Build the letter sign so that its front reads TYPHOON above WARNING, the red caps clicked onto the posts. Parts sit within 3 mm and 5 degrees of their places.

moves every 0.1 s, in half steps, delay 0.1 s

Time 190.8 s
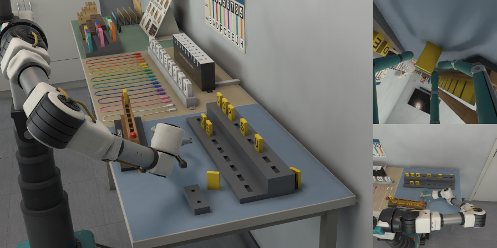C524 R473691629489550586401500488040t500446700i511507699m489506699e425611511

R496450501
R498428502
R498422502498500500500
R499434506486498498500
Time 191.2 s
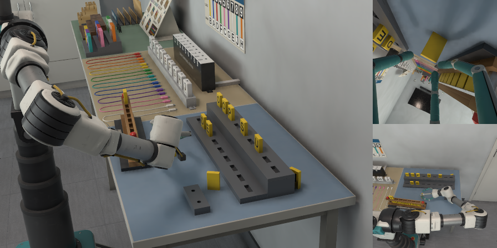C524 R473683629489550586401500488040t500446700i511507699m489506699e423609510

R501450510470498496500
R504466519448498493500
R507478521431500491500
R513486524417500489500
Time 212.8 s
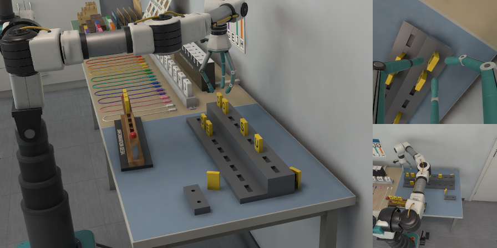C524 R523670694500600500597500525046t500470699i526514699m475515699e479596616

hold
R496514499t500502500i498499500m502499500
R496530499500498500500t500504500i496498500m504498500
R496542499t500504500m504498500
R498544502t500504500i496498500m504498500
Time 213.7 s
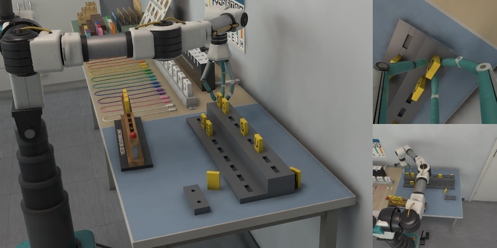C524 R523679694500600500597500526031t500478699i519511699m482511699e479601616

Rt500504500i497498500m504498500
Rt500504500i497498500m504498500
Rt500504500i497498500m504498500
Rt500504500i497498500m504498500
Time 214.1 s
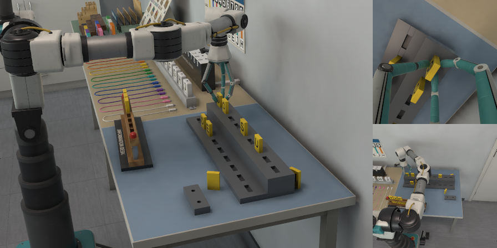C524 R523680694500600500597500526020t500483699i515509699m487508699e479601616

Rt500499500i497498500m504497500
Rt500499500i496498500m499499500
Ri496498500
Ri496498500
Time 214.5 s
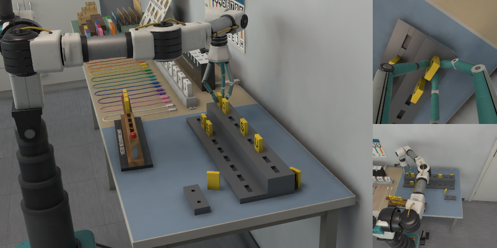C524 R523680694500600500597500526015t500483700i511507699m490506700e479601616

R496486499i496497500
R496466499i496497500
R487446494i496496500
R470436486t500503499i497497499m503499499
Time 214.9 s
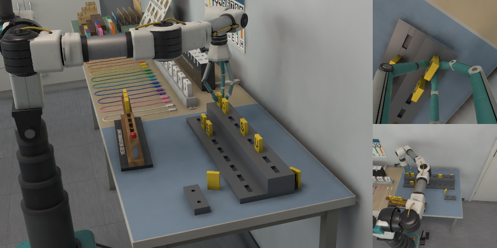C524 R523678694500600500597500526014t500483700i508505700m488506700e479600616

R444440468t500508498i492495496m509495497
R416450451500502502500t500513496i487491493m514492494
R391462435500504502500t500513496i486490493m513492495e507476398
R375472423499504504500t500514496i488489494
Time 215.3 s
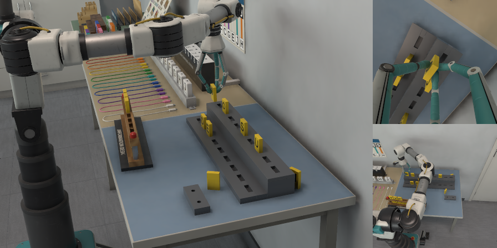C524 R516669690500600500597500526007t500484699i504505699m493505698e481596607

R364478418497504504500m510493496
R360482415497504506500t500513496
R358480417497506506500
R358480417
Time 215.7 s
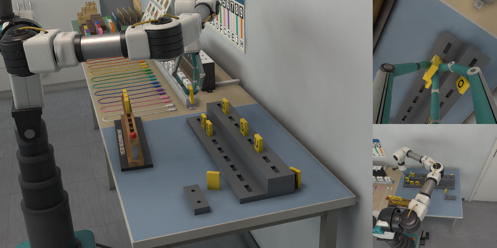C524 R495665677500600500597500523006t500485699i503505699m494505698e481592589

R358482417499506506500i489488494
R358482415497506506500e482494419
R360484415497506506500e481494427
R362486417497504506500e481494433
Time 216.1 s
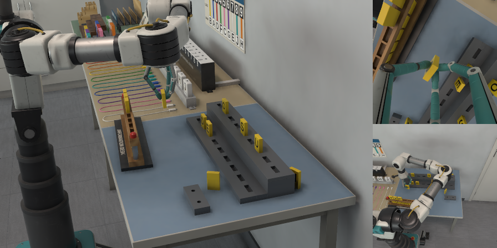C524 R472662663498600500598502520006t500485699i503505699m494504698e478592575

R376496427t500513495i490487494m509492495e482498439
R401506443
R430516463
R458520480
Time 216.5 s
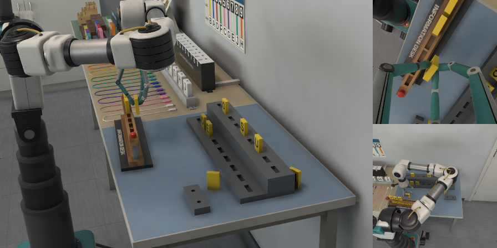C524 R451661651497600500598503519006t500484699i504504698m494504697e475590566

R481516491
hold
R496502499500502502500i491487495m508492497
hold
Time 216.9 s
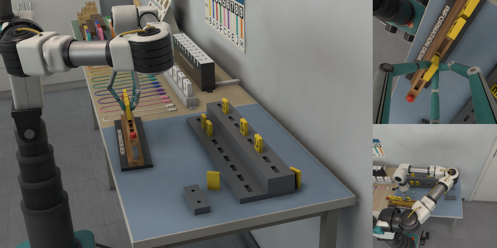C524 R447664648496600499598504518006t500484699i504504698m494504697e475592564

hold
hold
R497500504496498499500
R499502510488494496500
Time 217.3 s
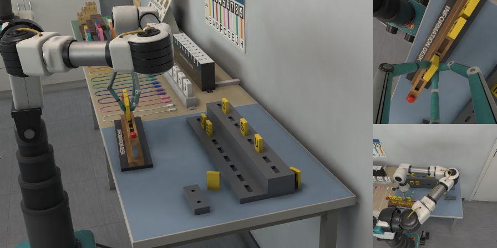C524 R446664648495600499598505518006t500484699i504504699m494504698e475592564

R498506512486492496500
R499508510
R499510504
R498510500
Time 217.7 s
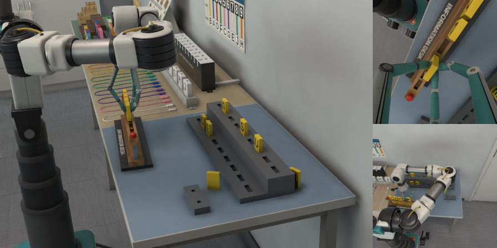C524 R447665649496600493598505521006t500484699i504504699m494504698e477592570

R498512502
R498512502
R498512502
R496510501t500514495i492486494m507492496
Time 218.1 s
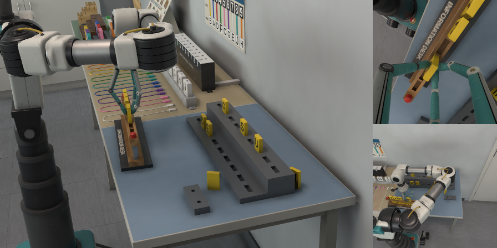C524 R447667649496600493598505521006t500484699i504504699m494504698e477593570

R496510501
R498510502
R498510502
hold
